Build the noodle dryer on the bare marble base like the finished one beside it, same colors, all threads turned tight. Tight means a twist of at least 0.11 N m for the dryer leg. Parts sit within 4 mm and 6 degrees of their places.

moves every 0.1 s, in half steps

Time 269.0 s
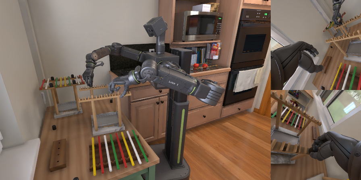C521 R418585507498600499486499401016t512524604i520553605m505552605r491536547l482535543e457532595 L477567416463592512587539471037t512485604i520436606m506436605r492466556l482468550e581564406

hold
R503506503
hold
R503500503
hold
Rt500509498i499495499m500495498
R503498503t500503499i500498499m500498499
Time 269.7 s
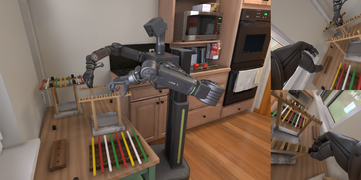C521 R418587507498600499486499401017t512524604i520553605m505553606r491536547l482535543e457532594 L477567416463592512587539471037t512485604i520436606m506436605r492466556l482468550e581564406

Rt500499500i500501500m500501500
R503496503t500499500i500501500m500501500
R503494503t500498500i500502500m500501500
R503480503t500498500i500502500m500502500
R501462504t501495500i500506500m500507499r500499501l500500501
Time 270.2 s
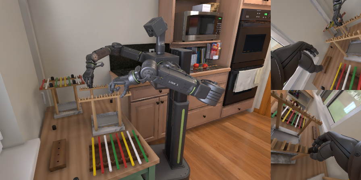C521 R418586507498600499486499401022t512521604i520555605m505555606r491536547l482535543e457532594 L477567416463592512587539471037t512485604i520436606m506436605r492466556l482468550e581564406

R503436510500498500500t501492500i500509500m500510499r500498503l500500502
R508424522500494500500t501494500r500499505l500499503e512474514
R518444561500488500500m500504500l501498505e517486548
R529484599499482498500r500500502l501499503e524508584
R535534625499478498500r500500502e528534605
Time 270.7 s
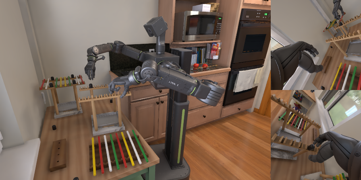C521 R421575518498600499494499400038t513514604i520564605m505565605r491534552l482534548e461529602 L477567416463592512587539471037t512485604i520436606m506436605r492466556l482468550e581564406

R536572629500474497500l500500501e531550605
R535596625502472499500r500500502
R536608619502470499500m501500500r500500502l500500501
R534610618502470499500l500500501
R536612619502470499500r500500501
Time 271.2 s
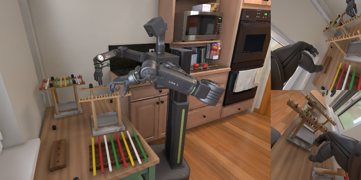C521 R428596545499600499515499401038t513514604i520564605m506565605r491534555l482534549e468542623 L477567416463592512587539471037t512485604i520436606m506436605r492466556l482468550e581564406

R536612619502470499500e540556560
R536612616502472499500
R535612612502472499500
R532614609503474500500
R530612600503478500500
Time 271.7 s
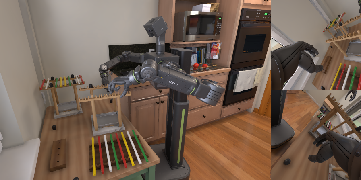C521 R435618567500600499534499406038t513514604i520564605m506565605r491534555l482534549e477554635 L477567416463592512587539471037t512485604i520436606m506436605r492466556l482468550e581564406

R527608590503482500500e520534517
R522592566502488499500
R514570541
R507542520
R504518507501498502500
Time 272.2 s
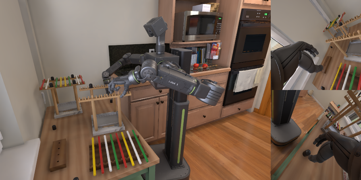C521 R439637581500600499542499409038t513514604i520564605m506565605r491534555l482534549e480560638 L477567416463592512587539471037t512485604i520436606m506436605r492466556l482468550e581564406

hold
hold
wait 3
R502500499
hold
R502498499
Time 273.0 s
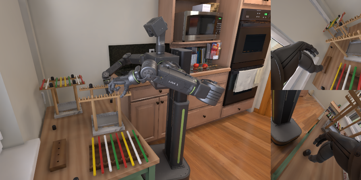C521 R439638581500600500542500409038t513514604i520564605m506565605r491534555l482534549e480560638 L477567416463592512587539471037t512485604i520436606m506436605r492466556l482468550e581564406

hold
hold
R500514500
R500530500
R500546500
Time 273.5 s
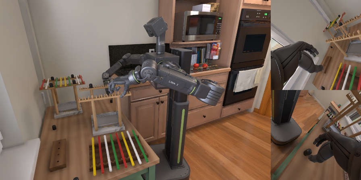C521 R438640580500600500542500409038t513514604i520564605m506565605r491534555l482534549e480561637 L477567416463592512587539471037t512485604i520436606m506436605r492466556l482468550e581564406

R503550500
R503548500
R503540500
R501526502500500500500
hold
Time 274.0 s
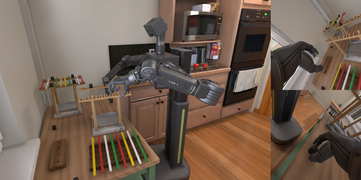C521 R438650580500600500542500409038t513514604i520564605m506565605r491534555l482534549e477566635 L477567416463592512587539471037t512485604i520436606m506436605r492466556l482468550e581564406

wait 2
Rt500502500i500497500m500497500l501499501
R502500499t500505500i500495500m500495500
Ri500495500
Rt500504500i500495500m500495500
R501500502t500504500i500495500m500495500
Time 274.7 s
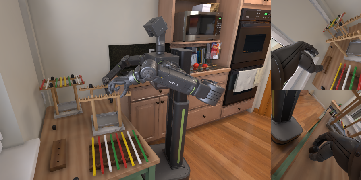C521 R438650580500600500542500409029t513518604i520559605m506560605r491534555l482533550e477566634 L477567416463592512587539471037t512485604i520436606m506436605r492466556l482468550e581564406

Ri500495500m500495500
Rt500504500i500495500m500495500
Rt500504500i500495500m500495500
Rt500501500i499495500m500495500
R503496500t500502500i499499500m500499500
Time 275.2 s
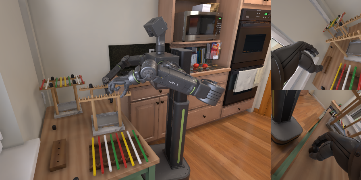C521 R438650580500600500542500409019t513521605i520552606m506553606r491534555l482533550e477566634 L477567416463592512587539471037t512485604i520436606m506436605r492466556l482468550e581564406

R503478500t500507499i499498499m499498499r500500499l500500499e500484503
R503454495t501513497i499496498m499497498r500500497l500500498
R508422478500502500500t501513497i499494498m500495498
R515398456500504500500t501513497i499492498m500494498l501500498
R521382432500504500500r500500498l501501498
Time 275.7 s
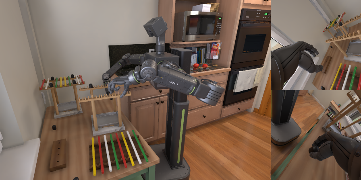C521 R439639577500600500541500409017t513523605i520553606m505553605r492534553l482533548e479561637 L477567416463592512587539471037t512485604i520436606m506436605r492466556l482468550e581564406

R525376418500504500500r500500498e497454500 Le500500500
R527376409499506498500r500500498l500500498e489452491
R528378406499506498500e482448481
R531380403499506498500t501513496r500500498l500500498 Le503496500
R531382403500506500500e472448466
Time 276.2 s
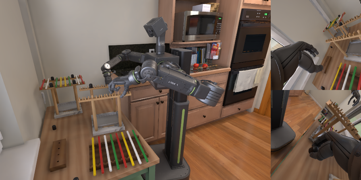C521 R445612557500600500537500407017t513523605i520552606m505552605r492534550l482533545e477550635 L477567416463592512587539471037t512485604i520436606m506436605r492466556l482468550e581565406

R532380402499506498500
R532384402499506498500r500501498l500501499
R531382400499506498500
R532386399499506498500e467434436
R533398396497506500500e469432429
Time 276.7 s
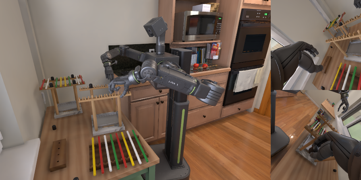C521 R451586535500600501533501406017t513523604i520552606m505552605r492535548l482534544e470537624 L477567416463592512587539471037t512485604i520436606m506436605r492466556l482468550e581564406

R532420399r500501499l500501499
R526464423498504501500
R517504452
R509518479
R503514495t501509498i499494498m500496498
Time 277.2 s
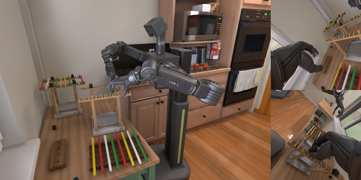C521 R456578519500600501531501405017t512523604i520552606m505552605r492536547l482535543e465530612 L477567416463592512587539471037t512485604i520436606m506436605r492466556l482468550e581564406

hold
hold
hold
hold
hold
R501500504
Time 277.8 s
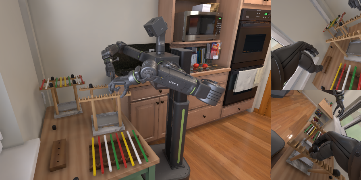C521 R456579519500600500531500405017t512522605i520552606m505552605r492536547l482535543e464530612 L477567416463592512587539471037t512485604i520436606m506436605r492466556l482468550e581564406

hold
R501500504
R501498504
hold
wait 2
R503510503499500498500
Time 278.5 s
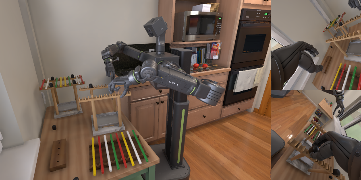C521 R456579519500600500530500405017t512522605i520552606m505552605r492536547l482535543e465530613 L477567416463592512587539471037t512485604i520436606m506436605r492466556l482468550e581564406

R504520502497500497500
R503528500
R501528502
R501528502498500501500e497506500
R503524503
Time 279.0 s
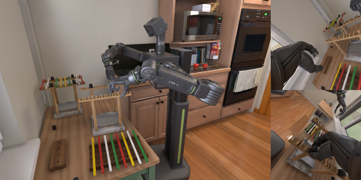C521 R456585519501600499530499405017t512522605i520552606m505552605r492536547l482535543e464533613 L477567416463592512587539471037t512485604i520436606m506436605r492466556l482468550e581564406

R503516503
hold
hold
hold
Rt500505499i500497500m500498500
Rt500499500i500499500m500499500
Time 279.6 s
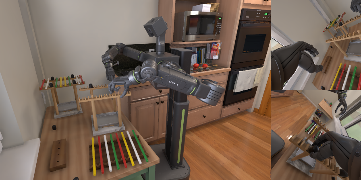C521 R456587519500600499530498405017t512522605i520552606m505552605r492536547l482535543e464533613 L477567416463592512587539471037t512485604i520436606m506436605r492466556l482468550e581564406

R503498503i500501500m500501500
R503496503t500499500i500502500m500502500
R501480502t500498500i500503500m500503500
R500462506t500497500i500503500m500503500
R498442523497508500500t500492500i500509500m500508500r500500502l500498502
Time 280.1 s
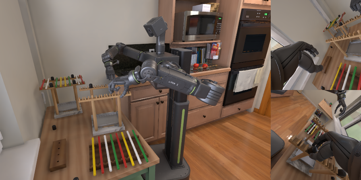C521 R456584519500600499530498405023t512519605i520555606m505556605r492536547l482535543e464532613 L477567416463592512587539471037t512485604i520436606m506436605r492466556l482468550e581564406

R495430549494518500500t500494500i500509500m500509500r500499503l500499502
R488432591490534498500r500498506l501498505e567496595
R484442626486546496500r500499505l500500503e593516623
R480456650482556497500r500500503l500500502e618540636
R480466659480562498500r500500502l500500501e633560629
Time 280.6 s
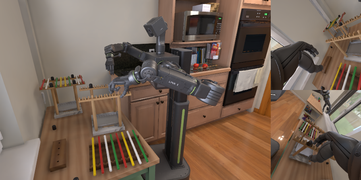C521 R453571539500600490505490401038t512514605i520564606m505565606r492534553l482534547e479534633 L477567416463592512587539471037t512485604i520436606m506436605r492466556l482468550e581564406

R478472660479566502500r500500502l501499503
R480476659480568504500
R480476659480570507500
R481478660481570508500r500500501
R481480660482566510500
